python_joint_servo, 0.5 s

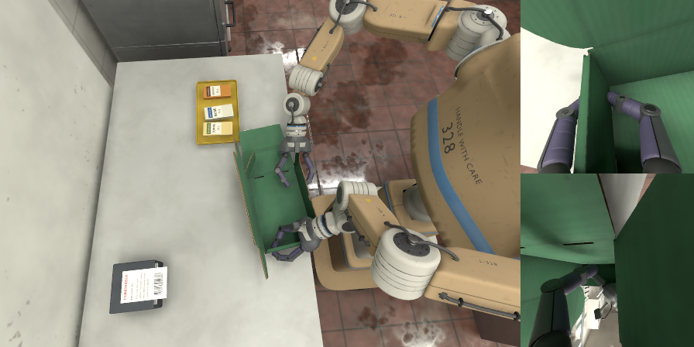R joints 81 37 -115 91 -13 21 -27, 420 -74 44, 5 81 -58, -100 8 1, 34, tips 0 -23 143, 0 28 144. L joints 89 -13 -129 84 -77 -44 -69, 497 111 24, 75 20 -63, 12 -98 -16, 3, tips 0 7 142, 0 -13 146. Torso joints 551. Base. Camera 554 218 867, -4 -38 -93, -100 8 1
right.servo_j([1.417, 0.651, -2.000, 1.584, -0.222, 0.368, -0.463])
right.gripper.move(0.034)
right.move_thumb(0.000, -0.023, 0.143)
right.move_index(0.000, 0.028, 0.144)
left.servo_j([1.550, -0.220, -2.246, 1.470, -1.335, -0.775, -1.211])
left.gripper.move(0.003)
left.move_thumb(0.000, 0.007, 0.142)
left.move_index(0.000, -0.013, 0.146)
torso.move(0.551)
base.move(0.000, 0.000, 0.000)

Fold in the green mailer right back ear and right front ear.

right.servo_j([1.465, 0.893, -2.084, 1.655, -0.174, 0.488, -0.597])
right.gripper.move(0.074)
right.move_thumb(0.000, -0.041, 0.145)
right.move_index(0.000, 0.048, 0.146)
left.servo_j([1.542, -0.220, -2.254, 1.497, -1.319, -0.806, -1.200])
left.gripper.move(0.000)
left.move_thumb(0.000, -0.012, 0.130)
left.move_index(0.000, 0.029, 0.119)
